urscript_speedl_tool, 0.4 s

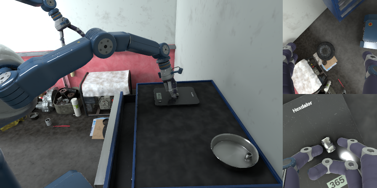R 142 528 828, 29 93 -23, -41 -9 -91, 6, tips 0 -22 139, 12 23 147, -12 -22 97. L -433 318 1164, 41 91 0, -63 28 -72, 126, tips 0 75 145, 12 -74 147, -12 -74 147. Camera 1519, -3 53 85, 100 5 0

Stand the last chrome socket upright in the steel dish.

speedl(in_tool([-0.001, 0.000, 0.002, 0.00, 0.00, 0.00]), a=5) # right
rq_move(235) # right
set_thumb([0.000, -0.005, -0.008]) # right
set_index([0.000, 0.000, 0.000]) # right
set_middle([0.000, 0.000, 0.000]) # right
speedl(in_tool([0.000, 0.000, 0.000, 0.00, 0.00, 0.00]), a=5) # left
rq_move(0) # left
set_thumb([0.000, 0.000, 0.000]) # left
set_index([0.000, 0.000, 0.000]) # left
set_middle([0.000, 0.000, 0.000]) # left
